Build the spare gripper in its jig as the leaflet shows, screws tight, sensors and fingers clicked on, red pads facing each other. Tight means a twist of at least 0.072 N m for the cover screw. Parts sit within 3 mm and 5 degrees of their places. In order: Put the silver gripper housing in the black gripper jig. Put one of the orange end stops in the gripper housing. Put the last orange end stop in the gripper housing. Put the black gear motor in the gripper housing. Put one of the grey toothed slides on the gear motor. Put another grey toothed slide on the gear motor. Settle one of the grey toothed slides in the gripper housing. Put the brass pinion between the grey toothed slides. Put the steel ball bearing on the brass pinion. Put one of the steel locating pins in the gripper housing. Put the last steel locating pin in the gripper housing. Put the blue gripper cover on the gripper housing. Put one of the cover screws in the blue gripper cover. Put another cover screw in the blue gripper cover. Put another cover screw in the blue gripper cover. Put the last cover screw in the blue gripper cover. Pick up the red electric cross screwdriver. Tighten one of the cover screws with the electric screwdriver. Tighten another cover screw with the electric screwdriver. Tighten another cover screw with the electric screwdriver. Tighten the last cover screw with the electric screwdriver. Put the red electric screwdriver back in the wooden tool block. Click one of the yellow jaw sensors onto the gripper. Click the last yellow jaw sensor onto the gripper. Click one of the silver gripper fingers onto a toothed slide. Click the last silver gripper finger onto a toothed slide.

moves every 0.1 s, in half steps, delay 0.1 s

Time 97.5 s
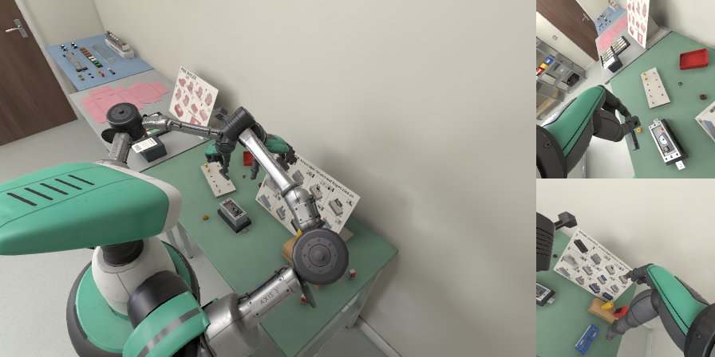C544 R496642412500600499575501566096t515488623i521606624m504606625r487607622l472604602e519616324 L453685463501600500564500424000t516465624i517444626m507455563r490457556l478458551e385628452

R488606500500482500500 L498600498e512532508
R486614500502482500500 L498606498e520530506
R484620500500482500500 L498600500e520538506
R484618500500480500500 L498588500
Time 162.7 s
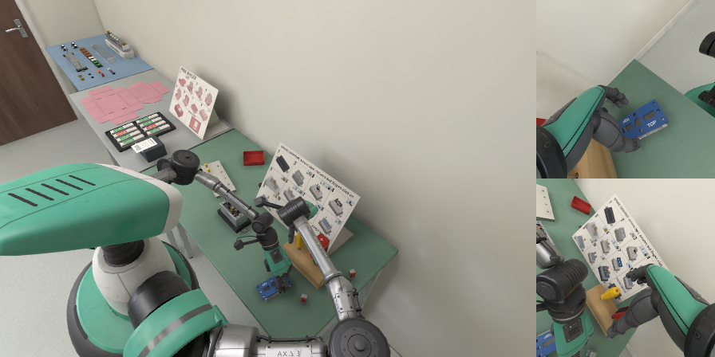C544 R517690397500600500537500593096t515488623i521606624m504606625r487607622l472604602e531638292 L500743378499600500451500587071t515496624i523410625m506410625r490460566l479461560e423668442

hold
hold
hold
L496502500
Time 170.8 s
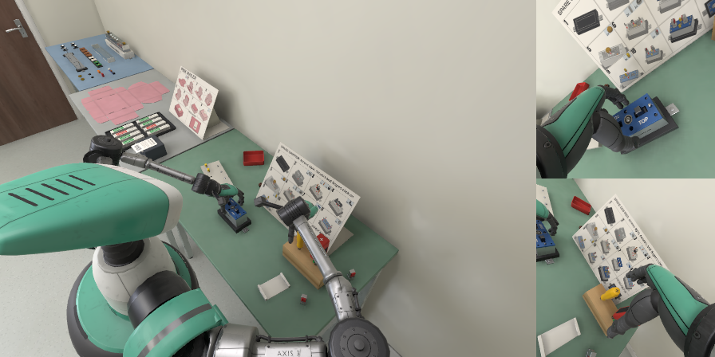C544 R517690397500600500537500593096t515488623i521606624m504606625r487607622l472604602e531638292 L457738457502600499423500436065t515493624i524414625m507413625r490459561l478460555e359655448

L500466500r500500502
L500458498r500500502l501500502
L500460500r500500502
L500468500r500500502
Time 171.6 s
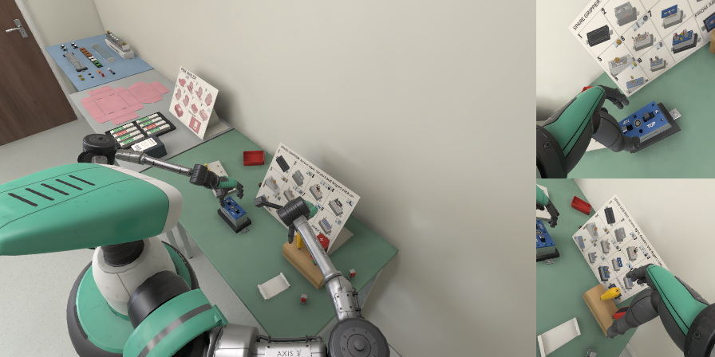C544 R517690397500600500537500593096t515488623i521606624m504606625r487607622l472604602e531638292 L457726457501600499423500436065t515493624i524414625m507413625r490460566l479461560e355652447

hold
Lt500501500i499497500m499504499
Lt500507501i497491501m498518491
Lt500514500i494485500m499538471
Lt500516499i493485498m500537457
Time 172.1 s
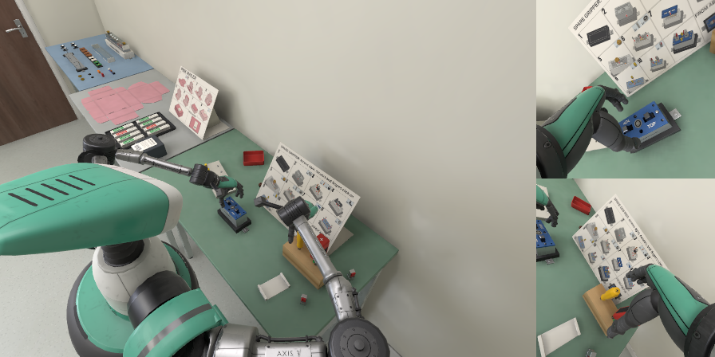C544 R517690397500600500537500593096t515488623i521606624m504606625r487607622l472604602e531638292 L457726457502600499423500436066t515501625i521403626m504435614r490460566l479461560e355652447

Lt500512498m502522464
hold
Lm500502493
Lm500500495
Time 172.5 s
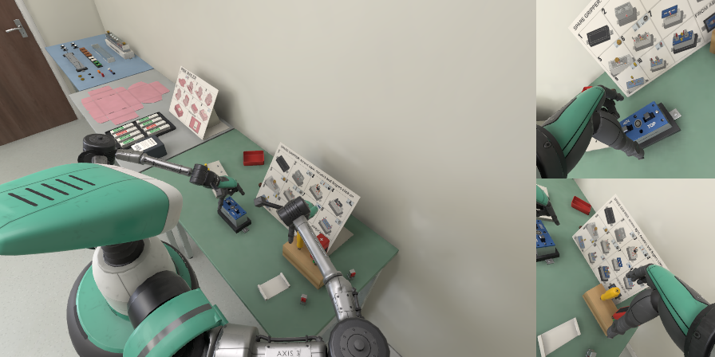C544 R517690397500600500537500593096t515488623i521606624m504606625r487607622l472604602e531638292 L457726457502600499423500436071t515512623i516395624m506457578r490460566l479461560e355652447

hold
R498500500500500502500
R490498504502502506500
R480496508504504514500
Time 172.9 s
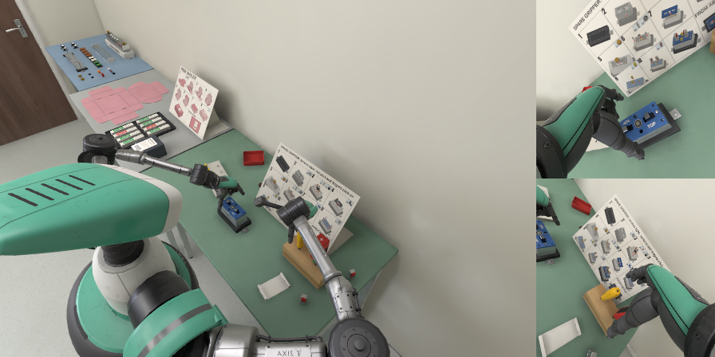C544 R516690397498600500537500593096t515488623i521606624m504606625r487607622l472604602e531638292 L457726457502600499423500436072t515512623i516395624m506456575r490460566l479461560e355652447

R466492512506506524500e500494500
R456490514508510534500e498492506
R446484519510514542500e500496502
R438478523510516550500e500496504
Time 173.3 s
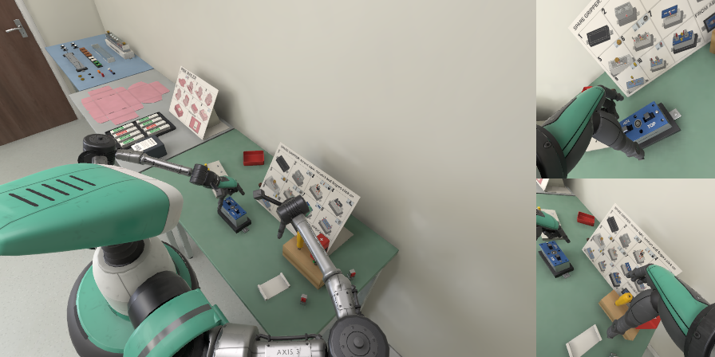C544 R507689400479598506542504591096t515488623i521606624m504606625r487607622l472604602e531637293 L457727457502600499423500436072t515512623i516395624m506456575r490460566l479461560e355652447

R432466527511520558500e500494506
R426458529509524566500e500494506
R424444531507526576500e498492512
R426432533505530584500e498492512
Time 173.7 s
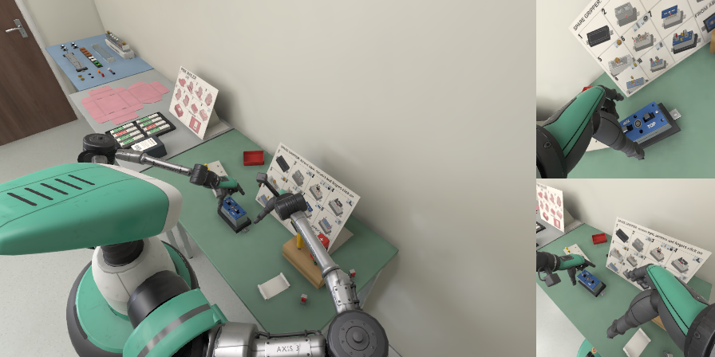C544 R491680407441578519552519584096t515488623i521606624m504606625r487607622l472604602e531636294 L457727457501600499423500436072t515512623i516395624m506456575r490460566l479461560e355652447

R432418537503534592500e498492512
R442408539499536598500e498490512
R456400538493538604500e498492512
R474392542489540612500e498492512
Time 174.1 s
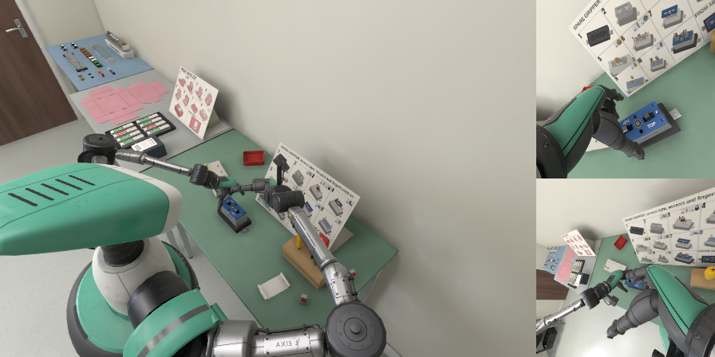C544 R475656417411516543543560568096t515488623i521606624m504606625r487607622l472604602e530633298 L457726457501600499423500436072t515512623i516395624m506456575r490460566l479461560e355652447

R494394544485542618500e498492512
R514400544481542620500e498492512
R534412544479542624500e498492512
R552428543477542628500
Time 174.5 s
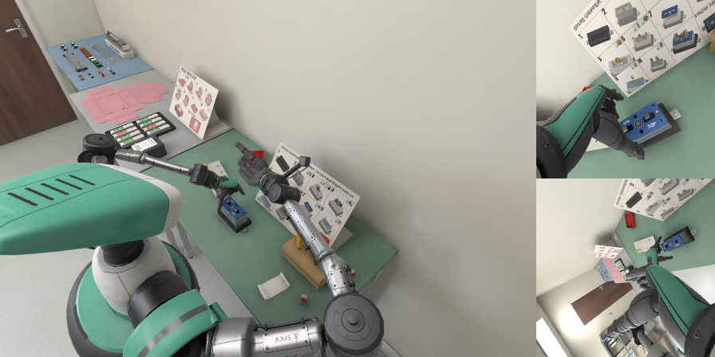C544 R478633428445455570493586550096t515488623i521606624m504606625r487607622l472604602e530631301 L457726457502600499423500436072t515512623i516395624m506456575r490460566l479461560e355652447

R566446539473540630500
R574470535473540630500
R576494529473542630500
R576516521473544628500
